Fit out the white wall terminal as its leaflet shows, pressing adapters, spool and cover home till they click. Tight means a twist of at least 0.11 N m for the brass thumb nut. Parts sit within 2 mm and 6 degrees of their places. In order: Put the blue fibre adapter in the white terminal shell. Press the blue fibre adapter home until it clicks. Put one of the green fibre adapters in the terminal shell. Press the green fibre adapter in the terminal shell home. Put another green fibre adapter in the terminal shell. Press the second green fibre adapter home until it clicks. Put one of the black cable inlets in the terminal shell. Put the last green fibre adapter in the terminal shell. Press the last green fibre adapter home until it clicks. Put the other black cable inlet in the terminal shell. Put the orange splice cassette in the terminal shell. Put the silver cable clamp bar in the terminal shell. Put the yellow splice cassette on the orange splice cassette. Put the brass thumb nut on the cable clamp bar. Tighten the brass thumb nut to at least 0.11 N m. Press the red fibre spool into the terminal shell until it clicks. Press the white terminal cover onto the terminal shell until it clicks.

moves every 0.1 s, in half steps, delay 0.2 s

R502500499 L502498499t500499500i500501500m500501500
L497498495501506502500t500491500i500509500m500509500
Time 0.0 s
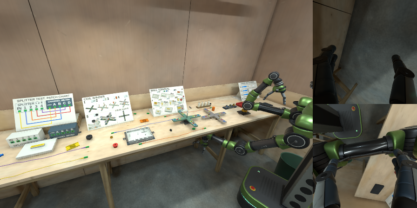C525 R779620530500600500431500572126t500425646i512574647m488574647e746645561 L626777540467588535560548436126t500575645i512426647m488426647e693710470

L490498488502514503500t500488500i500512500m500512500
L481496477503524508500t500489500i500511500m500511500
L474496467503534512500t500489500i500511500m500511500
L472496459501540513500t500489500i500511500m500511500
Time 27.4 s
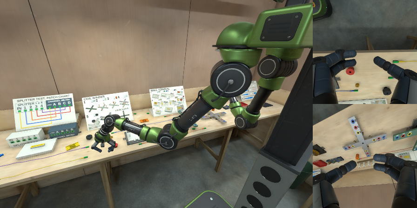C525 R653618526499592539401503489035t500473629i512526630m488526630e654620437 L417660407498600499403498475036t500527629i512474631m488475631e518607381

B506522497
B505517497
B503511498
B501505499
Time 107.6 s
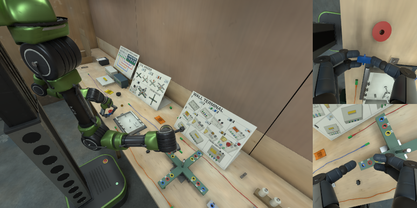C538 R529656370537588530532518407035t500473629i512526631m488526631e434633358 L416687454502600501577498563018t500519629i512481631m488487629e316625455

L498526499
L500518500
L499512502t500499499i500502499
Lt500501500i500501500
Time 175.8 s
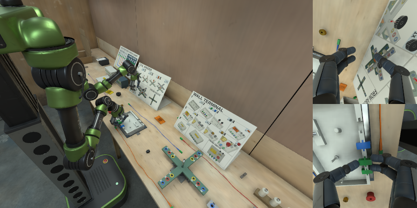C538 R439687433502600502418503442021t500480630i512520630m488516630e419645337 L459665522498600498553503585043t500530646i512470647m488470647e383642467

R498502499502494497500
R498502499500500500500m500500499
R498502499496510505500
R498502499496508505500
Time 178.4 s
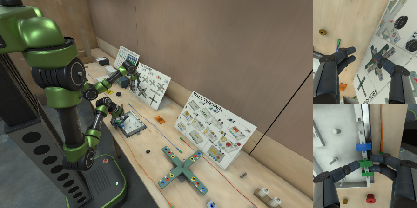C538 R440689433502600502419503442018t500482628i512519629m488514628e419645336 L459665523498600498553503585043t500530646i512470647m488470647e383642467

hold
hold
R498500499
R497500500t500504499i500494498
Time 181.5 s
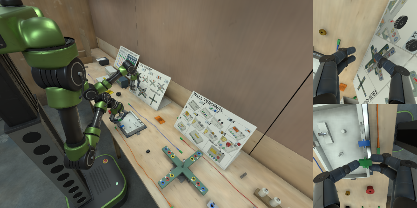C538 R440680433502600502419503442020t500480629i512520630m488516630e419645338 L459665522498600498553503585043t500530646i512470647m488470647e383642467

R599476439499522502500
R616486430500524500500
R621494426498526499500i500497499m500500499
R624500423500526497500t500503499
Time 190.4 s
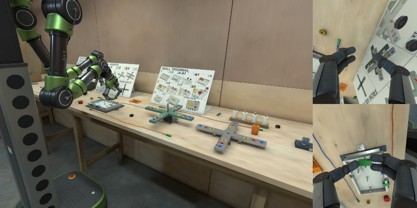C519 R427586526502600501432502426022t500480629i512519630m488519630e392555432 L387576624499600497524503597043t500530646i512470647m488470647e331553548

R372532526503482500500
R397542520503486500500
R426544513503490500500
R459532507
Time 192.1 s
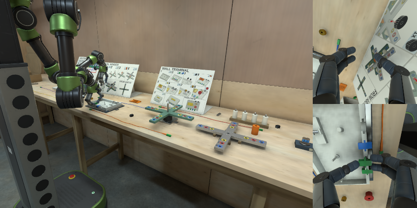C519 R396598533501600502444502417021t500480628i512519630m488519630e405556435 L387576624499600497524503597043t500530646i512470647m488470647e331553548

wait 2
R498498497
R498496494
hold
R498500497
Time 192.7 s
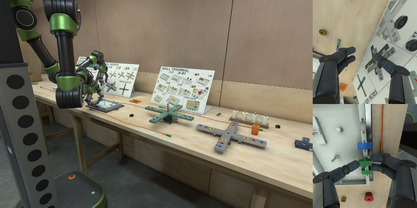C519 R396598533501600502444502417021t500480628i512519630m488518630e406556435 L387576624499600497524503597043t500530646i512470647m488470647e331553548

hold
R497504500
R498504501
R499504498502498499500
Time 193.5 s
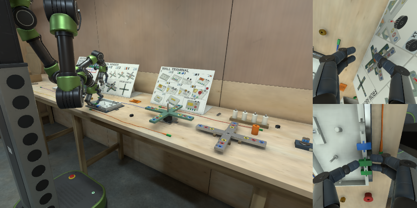C519 R395599533502600503445503417021t500480628i512519630m488518630e406556434 L387576624499600497524503597043t500530646i512470647m488470647e331553548

hold
R499500498500500500500
hold
hold
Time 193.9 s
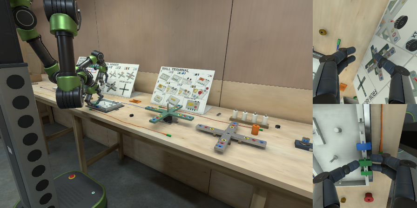C519 R395599532500600501443501418021t500480628i512519630m488518630e406556435 L387576624499600497524503597043t500530646i512470647m488470647e331553548

hold
hold
R499502498t500505498i500496499m500496498
Rt500507497i500494498m500495498
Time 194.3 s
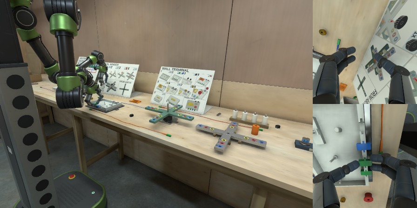C519 R395599532501600502444502417021t500480628i512519630m488518630e406556434 L387576624499600497524503597043t500530646i512470647m488470647e331553548

R500506497
R499506496m500495498
R499508496
R499510496
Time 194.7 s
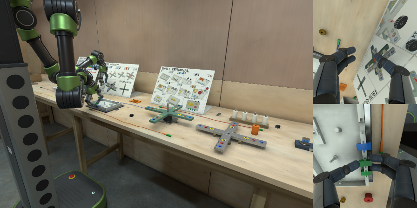C519 R395599532501600502444502417019t500481628i512518630m488518630e406556434 L387576624499600497524503597043t500530646i512470647m488470647e331553548

R501512494
R501514494
hold
hold
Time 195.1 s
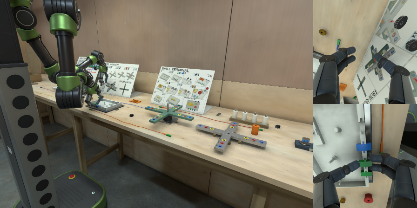C519 R395600532501600502444503417019t500481628i512517630m488518629e406556434 L387576624499600497524503597043t500530646i512470647m488470647e331553548

hold
R499504496
R499498498
R497496500
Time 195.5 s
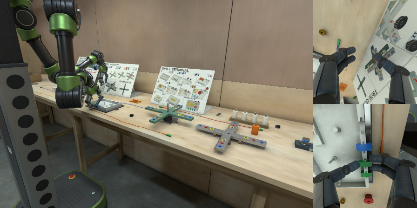C519 R395600533501600502444503417019t500481628i512517629m488518629e406556434 L387576624499600497524503597043t500530646i512470647m488470647e331553548

hold
hold
hold
R499500498t500503499i500498499m500497499
Rt500500499i500499500m500499500
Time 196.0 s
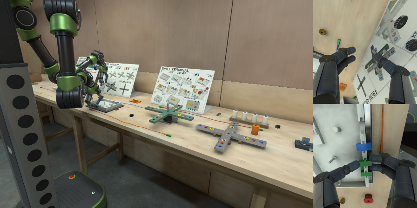C519 R395600533501600502444502417019t500481628i512517630m488518630e406556434 L387576624499600497524503597043t500530646i512470647m488470647e331553548

Rt500499500i500501500m500501500
Rt500497500i500503500m500503500
Rt500497500i500504500m500504500
Rt500494500i500508500m500507500
Rt500495501i500508500m500507500
Ri500505500m500504500
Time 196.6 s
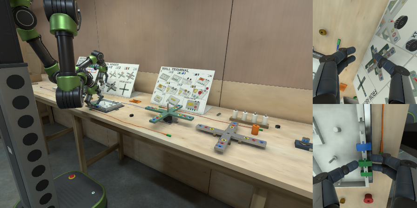C519 R395600533501600502444502417025t500478628i512520630m488521630e406556434 L387576624499600497524503597043t500530646i512470647m488470647e331553548

hold
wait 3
R499494498
R499486498
R499480498
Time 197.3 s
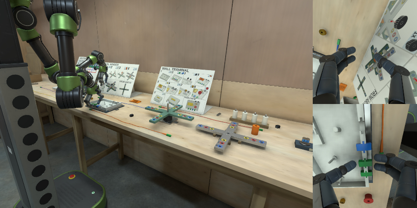C519 R395600533501600502444502417036t500473629i512527630m488526630e406556434 L387576624499600497524503597043t500530646i512470647m488470647e331553548

R499474498
R499476498
hold
hold
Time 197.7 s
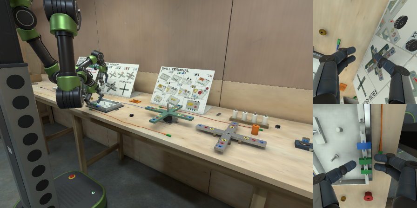C519 R395597533501600502444502417036t500473629i512527630m488526630e406556434 L387576624499600497524503597043t500530646i512470647m488470647e331553548

hold
hold
R486498476
R473498458
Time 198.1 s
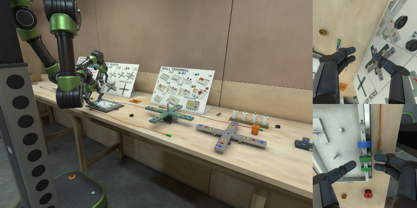C519 R395596533501600502444502417036t500473629i512527630m488526630e406556435 L387576624499600497524503597043t500530646i512470647m488470647e331553548

R475502457
R484508474
R494512487
R497514495
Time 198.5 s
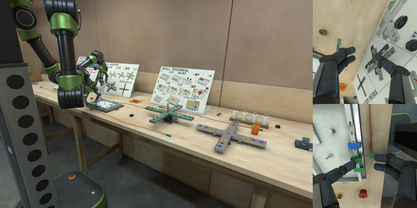C519 R392596527501600502444503417036t500473629i512527630m488526630e409555432 L387576624499600497524503597043t500530646i512470647m488470647e331553548

R499516496
R499516496
R498520494t500499501
R498520494
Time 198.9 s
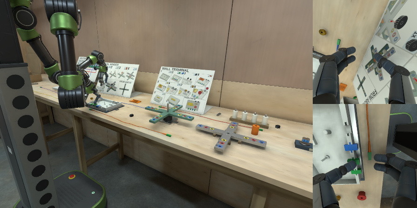C519 R392598527501600503444503417036t500473628i512527630m488526630e410554430 L387576624499600497524503597043t500530646i512470647m488470647e331553548

R498520494t500498503
hold
hold
Rt500498503
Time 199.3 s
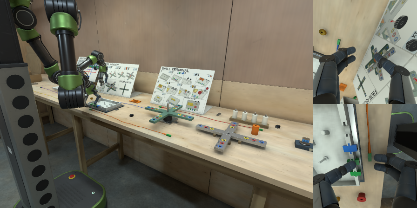C519 R392599526502600504444504417036t500473628i512527630m488526630e410554430 L387576624499600497524503597043t500530646i512470647m488470647e331553548

Rt500498504
hold
R498506497
R499496498t500497504
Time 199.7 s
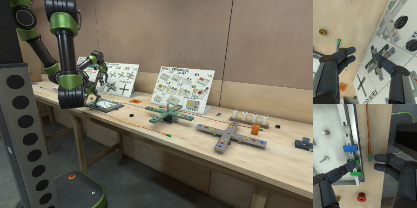C519 R392599526502600504444504417036t500473629i512527630m488526630e410554429 L387576624499600497524503597043t500530646i512470647m488470647e331553548

R498484501
R498472501
R498458501t500498501
R499448498t500501498
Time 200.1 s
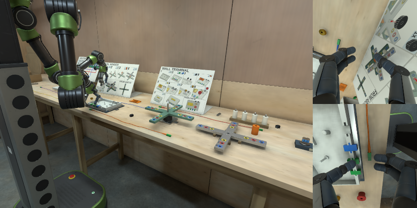C519 R392597527501600502444503417038t500471632i512527630m488526630e410555430 L387576624499600497524503597043t500530646i512470647m488470647e331553548

R499442498
R499436498t500502498
R499446498
R499464498
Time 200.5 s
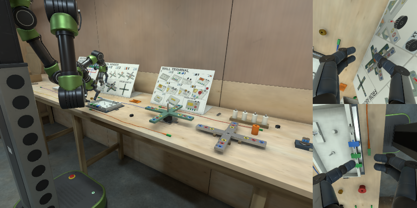C519 R392589527501600502444503417037t500472631i512527630m488526630e409555432 L387576624499600497524503597043t500530646i512470647m488470647e331553548

hold
hold
hold
R499500498
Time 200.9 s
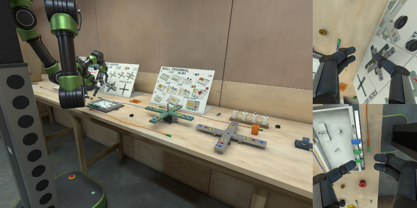C519 R392583527501600502444502417037t500473630i512527630m488526630e408556434 L387576624499600497524503597043t500530646i512470647m488470647e331553548

Ri500500501m500500501
Rt500494505i500505506m500506506
Rt500479514i500520514m500520514
Rt500463516i500536516m500536516
Rt500463510i500539509m500539509
Rt500477503
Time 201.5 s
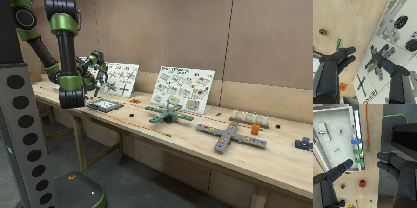C519 R392583527501600502444502417064t500459640i512540641m488540641e408556434 L387576624499600497524503597043t500530646i512470647m488470647e331553548

Rt500487499i500512499m500512499
hold
Rt500497499
R503498500t500503499i500495500m500496500 L500498497
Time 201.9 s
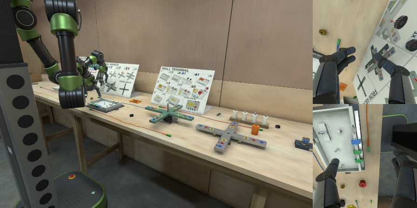C519 R392583527501600502444502417126t500426646i512574646m488574647e408556434 L387576624499600497524503597043t500530646i512470647m488470647e331553548

R522494507502504499500t500512500i500488500m500488500 L504494495
R546490517502506499500i500488500m500489500 L510486490500502500500
R577486527503510498500t500511500i500489500m500489500 L515480487
R601482537505514497500t500510500i500489500m500489500 L521474485
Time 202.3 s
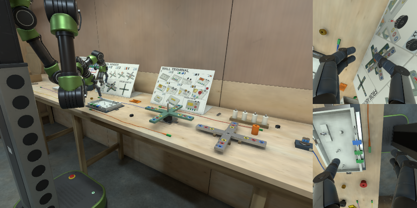C519 R395583528501600502443503418111t500435646i512563647m488563647e407556434 L388575623499600497525503597043t500530646i512470647m488470647e332553548

R613478543505516497500t500510500i500488500m500489500 L525472483500502500500
R618476547503516498500t500510500i500489500m500489500 L525472483500504500500
R619472551500514500500t500510500i500489500m500489500 L523474484
R617472555497514502500t500510500i500488500m500489500 L520476483
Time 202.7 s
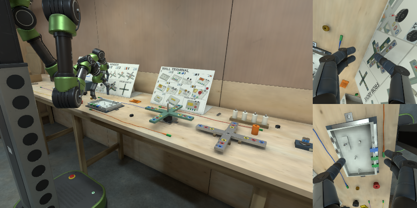C519 R412580535502600504436505423086t500447646i512550647m488551647e400557439 L391571621499600497526503597043t500530646i512470647m488470647e334552549

R616470558493514505500t500510500i500488500m500489500 L519476485500502500500
R616468561493512507500t500511500i500488500m500489500 L519478485
R616468561493512507500t500511500i500488500m500488500 L519478485500502500500
R614470559493512507500t500512500i500489500m500488500 L519478485500502500500
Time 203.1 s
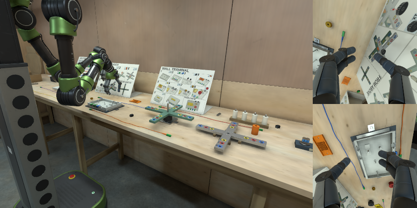C519 R429576543500600502431501428063t500458646i512538647m488539647e398559452 L395568619499600498527503596043t500530646i512470647m488470647e336551549

R614472559493512505500t500511500i500494500m500494500 L520476486500504500500
R613472558497514502500t500506500i500496500m500495500 L521474485
R613474558497514500500t500503499i500497499m500497499 L522474482
R612476556498514497500t500502500i500499500 L523474481500502500500
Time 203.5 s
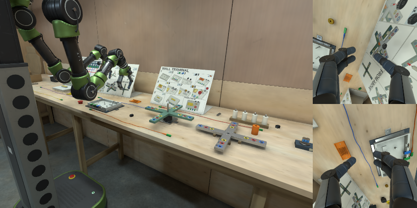C519 R450571555495600497426495433037t500472646i512526647m488528647e408557477 L398564617499600498529503596043t500530646i512470647m488470647e339550550

R595482546499512496500t500501500 L519476485
R573486535500510497500t500501500 L514480488500502500500
R543490519 L509488491
R518494509500504497500
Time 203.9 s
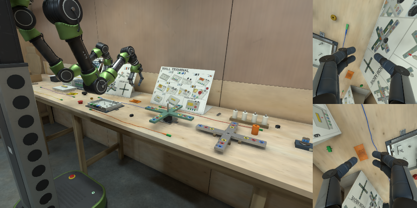C519 R465568563496600496422494438034t500474646i512525647m488525646e416554487 L402561615499600498529503596043t500530646i512470647m488470647e341549550

R504496502
hold
R500498500502500499500
hold
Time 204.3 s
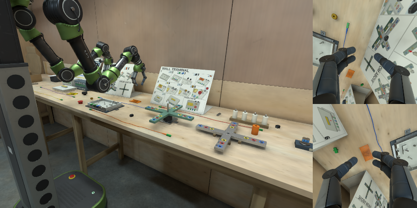C519 R469567564496600497420495440034t500474646i512525647m488525646e419552490 L403560614499600498530503595043t500530646i512470647m488470647e342549550

R499500498
B500499500
B500495500
B499490500
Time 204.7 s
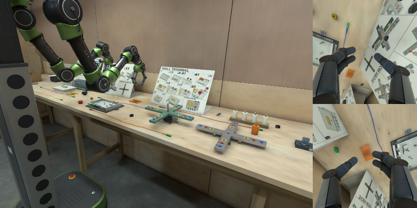C519 R469567565497600497420496440034t500474646i512525647m488525646e419552490 L403560614499600497530503595043t500530646i512470647m488470647e342549550

R500498497 B499485500
L502496496500500500500 B499480500
B499474500
B498469500
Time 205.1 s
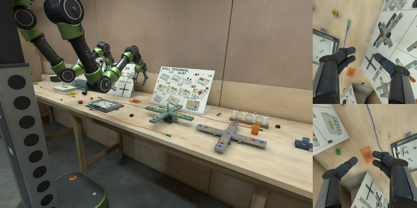C519 R474567561497600497420496440034t500474646i512525647m488525646e423552486 L407560610499600497530503595043t500530646i512470647m488470647e347549547

B498465500
L501498494 B498460500
B498456500
B497452500
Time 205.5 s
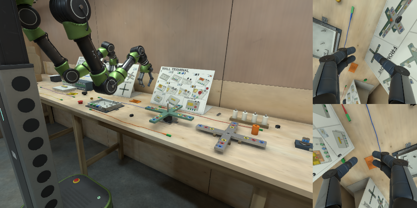C519 R486567552497600497420496440034t500474646i512525647m488525646e435552477 L419560601499600497530503595043t500530646i512470647m488470647e359549537

B497448500
B497444500
B497441500
B497438500
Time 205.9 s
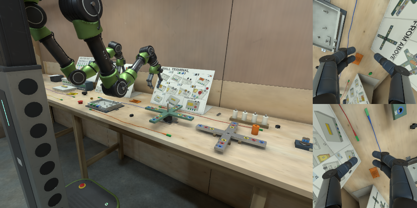C519 R503567538497600497420496440034t500474646i512525647m488525646e453552463 L437560587499600497530503595043t500530646i512470647m488470647e377549523

B496435500
B496433500
B496432499
B496430499
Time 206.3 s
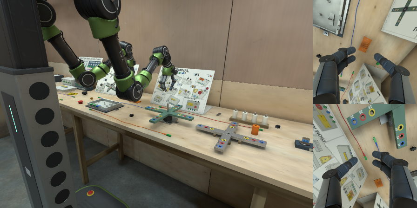C519 R523567523497600497420496440034t500474646i512525647m488525646e469552451 L456560572499600497530503595043t500530646i512470647m488470647e393549511

B496428500
B497427500
B496427500
B496428500
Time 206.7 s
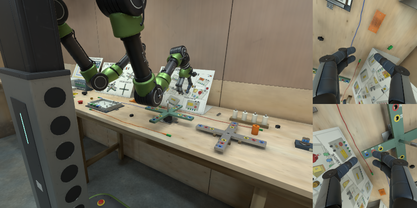C519 R547567504497600497420496440034t500474646i512525647m488525646e493552432 L480560553499600497530503595043t500530646i512470647m488470647e417549492

B496428500
B496428500
B496429500
B497431500
